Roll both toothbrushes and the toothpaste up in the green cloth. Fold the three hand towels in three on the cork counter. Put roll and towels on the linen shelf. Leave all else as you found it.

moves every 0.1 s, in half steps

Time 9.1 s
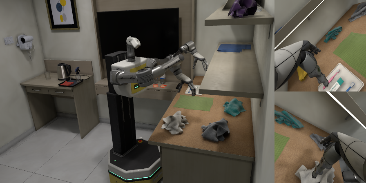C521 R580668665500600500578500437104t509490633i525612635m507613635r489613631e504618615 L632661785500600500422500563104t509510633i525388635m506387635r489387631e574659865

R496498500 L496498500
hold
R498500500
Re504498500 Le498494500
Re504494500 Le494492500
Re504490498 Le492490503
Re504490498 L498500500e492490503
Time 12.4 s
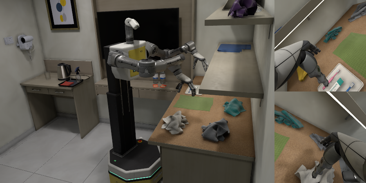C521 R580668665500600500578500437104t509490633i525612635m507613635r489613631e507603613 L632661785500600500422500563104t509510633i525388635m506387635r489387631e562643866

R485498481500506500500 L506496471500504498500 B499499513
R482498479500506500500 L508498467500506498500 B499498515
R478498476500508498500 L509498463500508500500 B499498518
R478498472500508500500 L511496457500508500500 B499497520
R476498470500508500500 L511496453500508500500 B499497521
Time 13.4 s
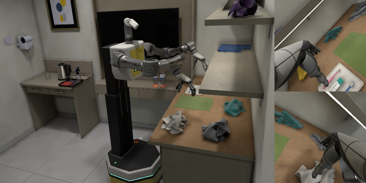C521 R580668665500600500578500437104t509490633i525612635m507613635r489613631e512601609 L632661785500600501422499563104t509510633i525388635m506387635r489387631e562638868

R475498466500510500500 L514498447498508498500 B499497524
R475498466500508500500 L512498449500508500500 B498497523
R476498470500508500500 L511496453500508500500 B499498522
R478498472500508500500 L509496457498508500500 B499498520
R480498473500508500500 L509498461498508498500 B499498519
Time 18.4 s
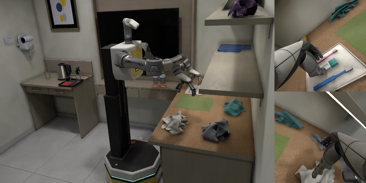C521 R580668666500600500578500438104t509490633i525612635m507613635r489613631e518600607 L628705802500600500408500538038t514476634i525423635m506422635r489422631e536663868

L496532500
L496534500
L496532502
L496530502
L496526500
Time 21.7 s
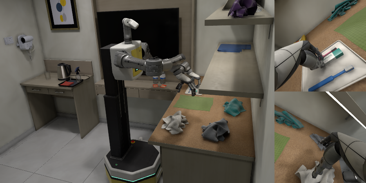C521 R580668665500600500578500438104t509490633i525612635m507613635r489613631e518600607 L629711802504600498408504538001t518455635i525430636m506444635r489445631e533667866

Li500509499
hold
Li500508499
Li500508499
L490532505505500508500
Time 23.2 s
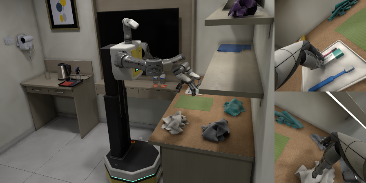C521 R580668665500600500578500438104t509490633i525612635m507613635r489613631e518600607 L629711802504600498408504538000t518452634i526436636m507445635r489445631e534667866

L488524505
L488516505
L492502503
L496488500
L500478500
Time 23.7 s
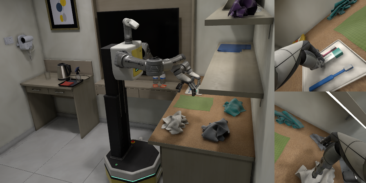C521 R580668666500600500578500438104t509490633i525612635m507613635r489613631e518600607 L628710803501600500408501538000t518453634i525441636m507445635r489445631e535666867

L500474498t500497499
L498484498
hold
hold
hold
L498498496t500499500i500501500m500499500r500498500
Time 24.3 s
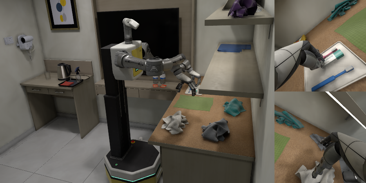C521 R580668666500600500578500438104t509490633i525612635m507613635r489613631e518600607 L629708802500600500408500538000t518453634i525441636m507445635r489445631e536664867

L496498494t498509501i500493500m500492500r500491500
L495498490500500498500t497517501i500489500m500483501r500479501
L493498488500500496500t496522500i499485500m500481500r500484500
L493498484498500496500i500487500m500487500
L493498482498500496500m500494500r500495499
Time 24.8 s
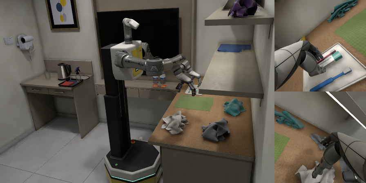C521 R580668666500600500578500438104t509490633i525612635m507613635r489613631e518600607 L628707800502600499408502538035t514475634i525424636m507424635r489426631e535666866

L493498481498500496500r500496500
L493498481498500494500
L493500481498500494500
L491500481
L493498482500500496500
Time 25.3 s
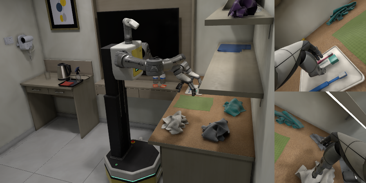C521 R580668666500600500578500438104t509490633i525612635m507613635r489613631e518600607 L627708795506600498408506538038t514476634i525422636m507423636r489422631e534670864

L495498486500500496500
L495498490498500496500
L496498494
hold
L498500498
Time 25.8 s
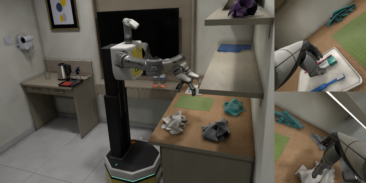C521 R580668666500600500578500438104t509490633i525612635m507613635r489613631e518600607 L626707793508600497408509538038t514476634i525422636m507423636r489422631e533671863

hold
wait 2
L498502500
L498506500
L496510500
L496510500
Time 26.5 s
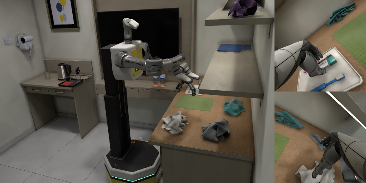C521 R580668666500600500578500438104t509490633i525612635m507613635r489613631e518600607 L626709793508600497408509538038t514476634i525422636m507423636r489422631e533672862

L498510500
L498510498
L498510498
L496510500
L498510500
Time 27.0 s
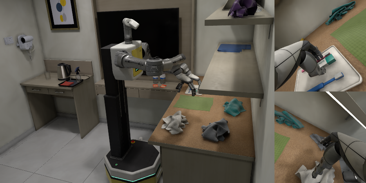C521 R580668666500600500578500438104t509490633i525612635m507613635r489613631e518600607 L626712793508600497408509538038t514476634i525422636m507423636r489422631e532673861

L498510500
L498508500
L498508500
hold
hold
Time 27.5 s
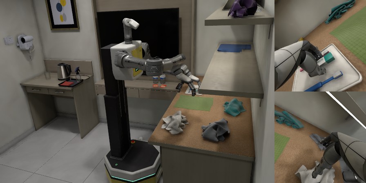C521 R580668666500600500578500438104t509490633i525612635m507613635r489613631e518600607 L626715793508600497408509538038t514476634i525422636m507423636r489422631e531674861

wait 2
Lt501497500i500502500m500503500r500502500
L498500500t501494500i500505500m500506500r500505500
Lt501494500i500505500m500506500r500505500
L498500498502500502500t501495500i500506500m500505500r500505500
L498500498t500498499i500502499m500502499r500504500
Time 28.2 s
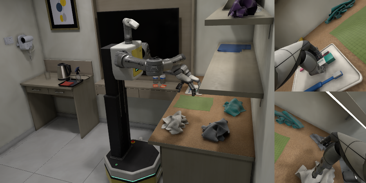C521 R580668666500600500578500438104t509490633i525612635m507613635r489613631e518600607 L626715793508600497408508538025t515470634i525428636m507429636r489428632e531674861

L500500498t500494499i499504499m500503499r500506500
Lt500493498r500505500
L498500500500500502500t500493499r500502499
L498500500t500493499r500502499
Lt500494498
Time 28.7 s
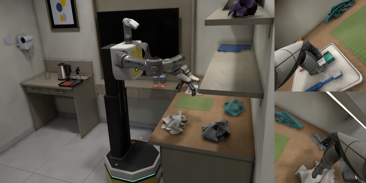C521 R580668666500600500578500438104t509490633i525612635m507613635r489613631e518600607 L626715793506600498408507538023t515469634i524430635m507430635r489431631e532674860

Lt500494498r500501500
Lt500494498
Lt500494499
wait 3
Lt500494499r500502499
Lt500494499
Lt500494499
Lt500494498i500503499r500501500
L498496500t500494498
L498488498t499494499
L498476498t499494499r500502499
L496462496t499494499
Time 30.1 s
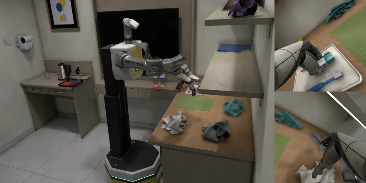C521 R580668666500600500578500438104t509490633i525612635m507613635r489613631e518600607 L626714793506600498408507538023t515469634i525430635m507430635r489431631e533673861

L496454494t499494499
L495462490t499494499r500501500
L495476488t499493499
L488488477t499493498i500502500
L481494461t499494498
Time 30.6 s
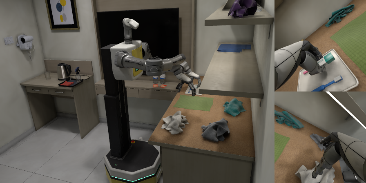C521 R580668666500600500578500438104t509490633i525612635m507613635r489613631e518600607 L625706789506600498408507538023t515469634i525430635m507430635r489431631e535672861

L474498442t499494498
L468498426t499494498i500503499
L463498412t499494498
L461498405t499494499
L458498399t499494499
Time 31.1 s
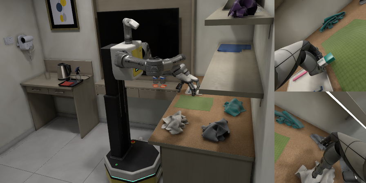C521 R580668666500600500578500438104t509490633i525612635m507613635r489613631e518600607 L617706769506600498408507538023t515469634i525430635m507430635r489431631e538681849

L456498397t499494499
L456498399t499494499
L459498405t499494499
L464498414t499494499
L468498424t499494499
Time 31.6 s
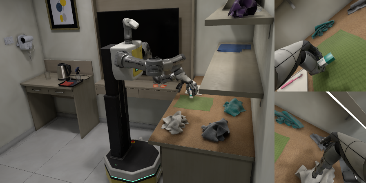C521 R580668665500600500578500438104t509490633i525612635m507613635r489613631e518600607 L607706745506600498408507538023t515469634i525430635m507430635r489431631e541690829

L475498440t499494498
L481500457t499494498
L486504475t499494499
L491510487t499494499
L495518492t499494499
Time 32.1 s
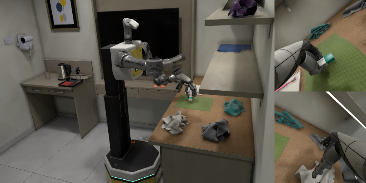C521 R580668665500600500578500438104t509490633i525612635m507613635r489613631e518600607 L603708736506600498408507538023t515469634i525430635m507430635r489431631e541693820

L496526494t499494498
L496530494t499494498m500501500e494502502
L496530494t499494499
L498524498t499494499
L498516498t499493499m499502500
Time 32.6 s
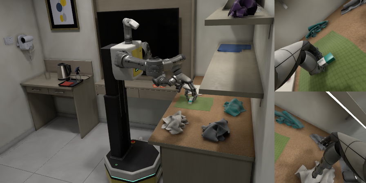C521 R580668665500600500578500438104t509490633i525612635m507613635r489613631e518600607 L603715735506600498408506538023t515469634i525430635m507430636r489431632e539694820

L498506500t499493498i500503499
Lt499493498
Lt499494498m500502499
Lt498494499i500503500
Lt499493498
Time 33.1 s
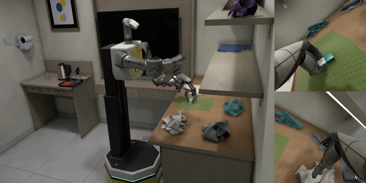C521 R580668665500600500578500438104t509490633i525612635m507613635r489613631e518600607 L603716734506600498408507538023t515469634i525430635m506431636r489431632e538694821

Lt499493498
Lt498493498
Lt498494499
Lt498494499
L500498502t498494499
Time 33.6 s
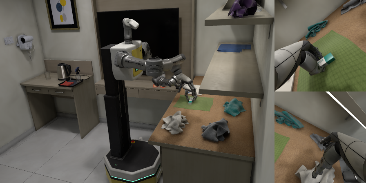C521 R580668665500600500578500438104t509490633i525612635m507613635r489613631e518600607 L603716734506600498408507538023t515469634i525430635m506431636r489431632e538694821

Lt498494499m500501500
L498498502t498495499
Lt498496499i499501500
Lt499497499
Lt499498500i500501500m500501500r500501500
Lt500499500i501501500m500500499r500499500
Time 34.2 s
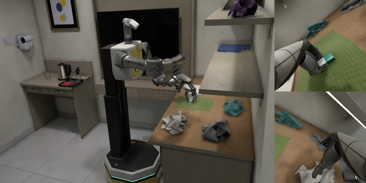C521 R580668665500600500578500438104t509490633i525612635m507613635r489613631e518600607 L603716735506600498408507538024t515470635i525430636m506430636r489431632e538694821

Lt500501500i501500500m500499500
Li500499500r500499500
Lt500501500i500498500m500498501r500499500
Lt500501500m500498500r500498500
Lt499504500i500495500m500495500r500495500
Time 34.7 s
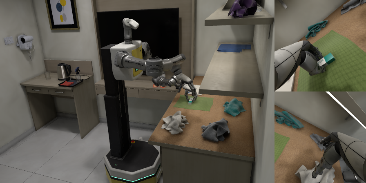C521 R580668665500600500578500438104t509490633i525612635m507613635r489613631e518600607 L603716735506600498408507538027t515472635i525428636m506428636r489429632e538694821

Lm500494499r500493500
Lm500496499
hold
hold
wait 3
L498488502
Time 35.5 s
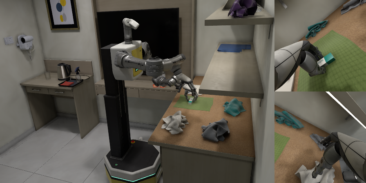C521 R580668665500600500578500438104t509490633i525612635m507613635r489613631e518600607 L603716735506600498408507538035t514475635i525424636m506423635r489422632e538694821

L498476502
L500462502
L500456504
L501458514
L502462528502500502500
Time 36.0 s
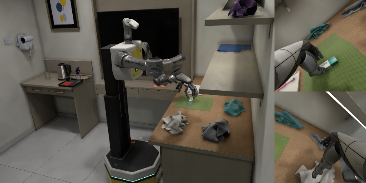C521 R580668665500600500578500438104t509490633i525612635m507613635r489613631e518600607 L603707736506600498408507538035t514475635i525424636m506423635r489422632e541693820

L505464546502500506500
L506468558503500508500
L506476556503500508500
L505482544504500506500e514482529
L502490522502500504500
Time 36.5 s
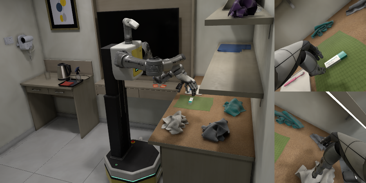C521 R580668666500600500578500438104t509490633i525612635m507613635r489613631e518600607 L604701748501600500408501538035t514475635i525424636m506423635r489422632e544689828

hold
L498498500
hold
Li499499500
Lt500504500i499494501m500505498r500502499
Lt498514501i497483502m499518486r499514493
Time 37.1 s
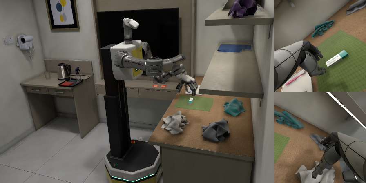C521 R580668665500600500578500438104t509490633i525612635m507613635r489613631e518600607 L605700749500600500408500538038t514478635i524419637m506427633r489424631e544689829

Lt496525501i496474501m499528467r500531473
Lt496525499i493476498m501523458r501531452
Lt497520497i494483496m501509468r502515456
Lm501501480r501503474
Lr500499489
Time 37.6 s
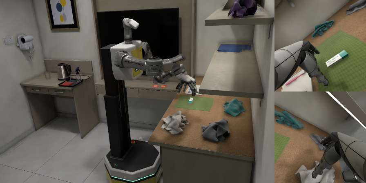C521 R580668665500600500578500438104t509490633i525612635m507613635r489613631e518600607 L605700749500600500408500538070t509509633i517392636m507453583r489457576e544689829

Lr500500494
L498498502t501497501i500499500
L498498506t501493501i500503500m500500499
L499500512t502491501i500507500
L501500520t502490500i500509500
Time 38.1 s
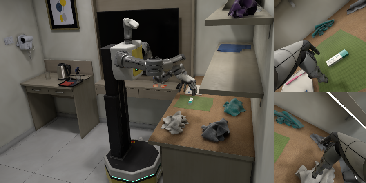C521 R580668665500600500578500438104t509490633i525612635m507613635r489613631e518600607 L605700750500600500408500538060t510501634i517398636m507453580r489457571e544689830

L502498528t502491500i500509500
L505498538t502491498i500509497
L505498544t502491494i500510493
L506500552t502491491i499510490
L506498558t502491490i500509491
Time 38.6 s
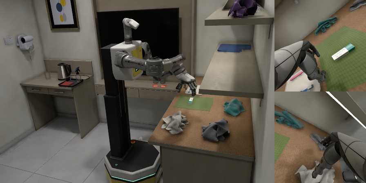C521 R580668665500600500578500438104t509490633i525612635m507613635r489613631e518600607 L606700761500600500408500538035t513485627i516415627m507453580r489457571e541686838

L509500562t502491494i501509495
L509500564t502491497i501509498
L509500566t501493499i500505500
L509498568i501505500
L509498568t501497500i501505500
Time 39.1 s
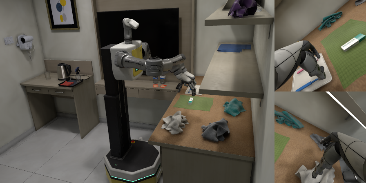C521 R580668666500600500578500438104t509490633i525612635m507613635r489613631e518600607 L609700778500600500408500538019t516474622i518426624m507453580r489457571e534681851

L511500565t501496500
L511500563t501496500i500502500
L508500560t500499500i500502500
L508500556t500496499i500505498m500500498r500499498
L508500552t500499500i500501500m500500501r500499500
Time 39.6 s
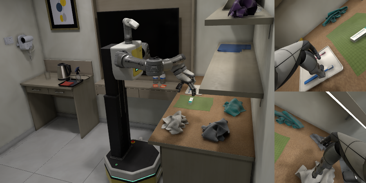C521 R580668666500600500578500438104t509490633i525612635m507613635r489613631e518600607 L612701792500600500408500538012t516470622i518431623m507453579r489457571e528674862

L507500544i500499500m500500501r500500501
L507500536i500498501
L506502530
L506506526
L506510524
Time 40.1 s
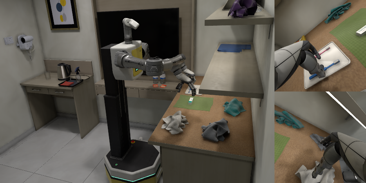C521 R580668666500600500578500438104t509490633i525612635m507613635r489613631e518600607 L615702802500600500408500538012t516470622i518429624m507453580r489457572e525670867

L506512524
L504514524
L504516522
L503518520
L503518518
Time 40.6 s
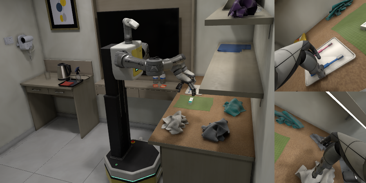C521 R580668666500600500578500438104t509490633i525612635m507613635r489613631e518600607 L616707808500600500408500538012t516470622i518429624m507453580r489457572e522669868

L503516514
L503514512
L501508508
L498504506
hold
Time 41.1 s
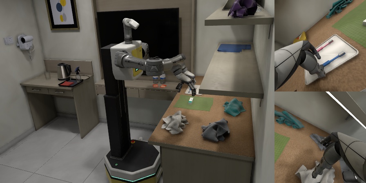C521 R580668666500600500578500438104t509490633i525612635m507613635r489613631e518600607 L617710811500600500408500538012t516470622i518429624m507453580r489457572e521669869

L498500500
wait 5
L496496498
hold
hold
hold
Lt500501501i499499502m500500501
Lt498506506i499489508m500499508r500501505
Lt495521512i499476512m498487535r499498527
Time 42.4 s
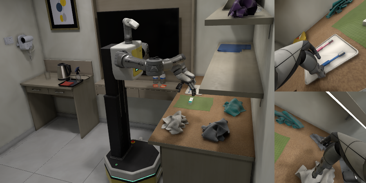C521 R580668666500600500578500438104t509490633i525612635m507613635r489613631e518600607 L617710810500600500408500538016t516472624i517425628m507453583r489457573e521670869

Lt494533510i503467508m497457550r498477551
Lt495530504i505476503m500444541r498440551
Lt497518499i506486499m502457517r500441529
Li505494499m502481502r502462506
Lt500504499m501487499r501485498
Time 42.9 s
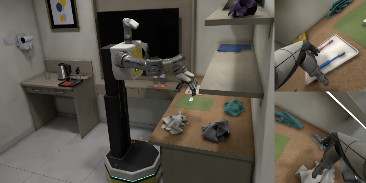C521 R580668666500600500578500438104t509490633i525612635m507613635r489613631e518600607 L617710810500600500408500538099t509508634i523389635m506396636r488396633e521670869

Lr500490498
L498498498t500497500i500503500m500506500r500501499
Lt501492500i500507500m500512500r500508500
Lt502490500i500509500m500512500r500511500
Lt502490500i500509500m500509500r500510500
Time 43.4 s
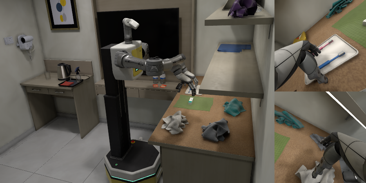C521 R580668666500600500578500438104t509490633i525612635m507613635r489613631e518600607 L617710810500600500408500538087t510502634i525396635m506400635r489398631e521670868

Lt502490500i500509500m500509500r500510500
Lt502490500i500510500m500510500r500511500
Lt502490500i500510500m500510500r500511500
Lt502490500i500510500m500510500r500510500
Lt502490501i500510500m500511500r500510500
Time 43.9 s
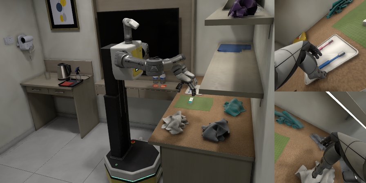C521 R580668666500600500578500438104t509490633i525612635m507613635r489613631e518600607 L617710810500600500408500538059t512487634i525410635m506414635r489413631e521670868

Lt502490501i500511500m500511500r500510500
Lt501491500i500511500m500507500r500511500
Lt502490500i500511500m500505500r500505500
Lt501497500i500505500m500503500r500504500
Lt501497500i500503500
